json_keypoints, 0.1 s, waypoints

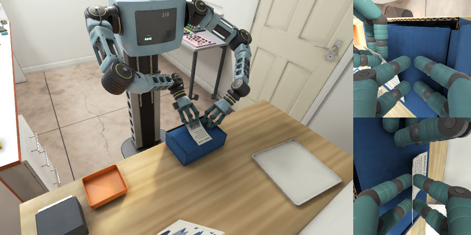R 432 27 892, 82 4 -57, 57 3 82, 0, tips 19 -5 130, 19 7 130, -19 6 130, -19 -6 130. L 446 104 878, 0 -72 -69, -3 69 -72, 3, tips 19 10 131, 19 -10 131, -19 -10 131, -19 10 131. Base. Camera 951 -404 1513, -63 41 -66, 50 86 5
{"right": {"points": [333.4, 22.3, 960.9, 425.8, 27.2, 883.9, 437.3, 27.7, 900.3], "thumb": [18.6, -5.2, 130.2], "index": [18.6, 7.3, 129.5], "middle": [-18.6, 6.5, 130.3], "ring": [-18.6, -5.8, 130.1]}, "left": {"points": [445.3, 191.0, 960.7, 445.4, 112.4, 869.2, 446.0, 96.3, 886.0], "thumb": [18.7, 9.9, 130.8], "index": [18.6, -9.6, 131.0], "middle": [-18.6, -9.7, 130.6], "ring": [-18.6, 10.1, 130.7]}, "base": [0.0, 0.0, 0.000]}

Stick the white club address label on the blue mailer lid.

{"right": {"points": [331.9, 22.3, 956.9, 424.2, 27.3, 879.8, 435.7, 27.8, 896.1], "thumb": [18.6, -2.2, 128.6], "index": [18.6, 1.4, 126.8], "middle": [-18.6, -1.7, 126.5], "ring": [-18.6, 0.9, 127.1]}, "left": {"points": [445.7, 191.1, 959.0, 445.6, 113.1, 867.1, 446.3, 96.4, 884.3], "thumb": [18.7, 9.7, 130.8], "index": [18.6, -10.2, 131.2], "middle": [-18.6, -10.1, 130.7], "ring": [-18.6, 22.5, 134.0]}, "base": [0.2, -0.1, 0.000]}
